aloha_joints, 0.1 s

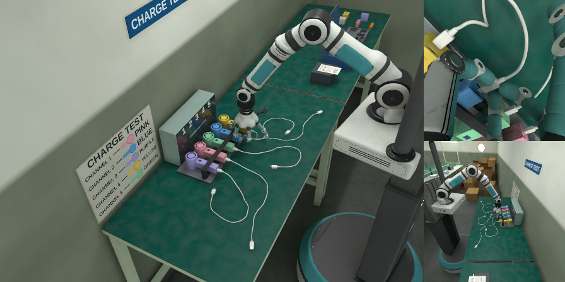R joints -19 49 97 0 34 -84, 581 178 59, 0 0 -100, -22 98 0, 11, tips 0 -13 133, 89 -29 145, 8 11 132, -8 12 133, -100 -32 140. Torso joints 759. Base. Camera -249 1256 1218, 53 -54 -65, -75 -65 -7
[-0.329, 0.860, 1.693, -0.003, 0.591, -1.462, 0.07, 0.000, -0.013, 0.133, 0.089, -0.029, 0.145, 0.008, 0.011, 0.132, -0.008, 0.012, 0.133, -0.100, -0.032, 0.140, 0.759, 0.000, 0.000, 0.000]

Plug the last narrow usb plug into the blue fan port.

[-0.329, 0.893, 1.679, 0.002, 0.569, -1.467, 0.00, 0.000, -0.008, 0.129, 0.088, -0.029, 0.146, 0.007, 0.006, 0.129, -0.007, 0.007, 0.130, -0.100, -0.032, 0.140, 0.759, 0.000, 0.000, 0.000]
